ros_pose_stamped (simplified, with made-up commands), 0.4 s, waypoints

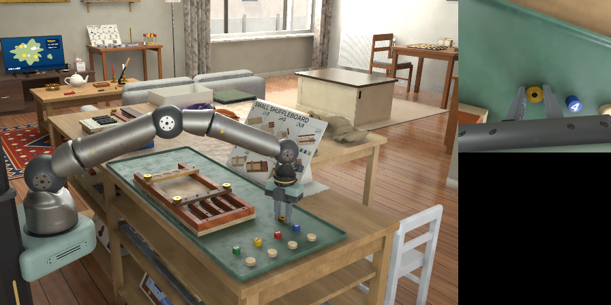R 534 -499 20, 0 0 -100, 9 -100 0, 25. Base. Camera -558 -1156 693, 73 59 -34, 63 -78 0
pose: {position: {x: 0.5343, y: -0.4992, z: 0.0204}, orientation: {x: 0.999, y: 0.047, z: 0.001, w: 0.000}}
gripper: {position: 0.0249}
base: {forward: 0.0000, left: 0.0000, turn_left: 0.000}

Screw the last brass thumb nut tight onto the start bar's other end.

pose: {position: {x: 0.5370, y: -0.4806, z: 0.0930}, orientation: {x: 0.993, y: 0.119, z: 0.002, w: 0.001}}
gripper: {position: 0.0003}
